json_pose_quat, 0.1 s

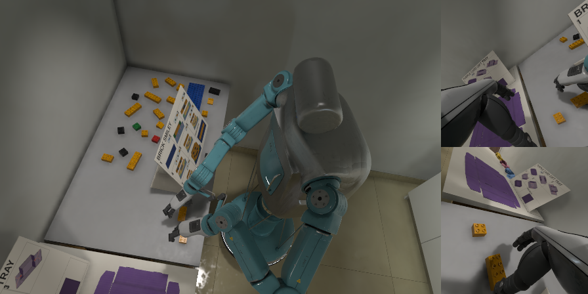R 493 72 62, 0 0 -100, 91 42 0, 78, tips 15 0 124, 21 93 125, 4 94 125. L 464 233 243, 0 0 -100, -100 0 0, 96, tips 15 12 123, 21 -106 124, 4 -106 125. Base. Camera 502 516 1232, -16 -53 -83, -99 12 11
{"right": {"position": [0.493, 0.072, 0.062], "rotation": [0.002, 0.538, 0.843, 0.000], "gripper": 0.078, "thumb": [0.015, 0.000, 0.124], "index": [0.021, 0.093, 0.125], "middle": [0.004, 0.094, 0.125]}, "left": {"position": [0.464, 0.233, 0.243], "rotation": [0.002, 0.707, -0.707, -0.001], "gripper": 0.096, "thumb": [0.015, 0.012, 0.123], "index": [0.021, -0.106, 0.124], "middle": [0.004, -0.106, 0.125]}, "base": [0.000, 0.000, 0.000]}

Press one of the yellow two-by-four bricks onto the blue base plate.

{"right": {"position": [0.493, 0.073, 0.063], "rotation": [0.002, 0.602, 0.798, 0.000], "gripper": 0.079, "thumb": [0.015, 0.000, 0.125], "index": [0.021, 0.094, 0.125]}}
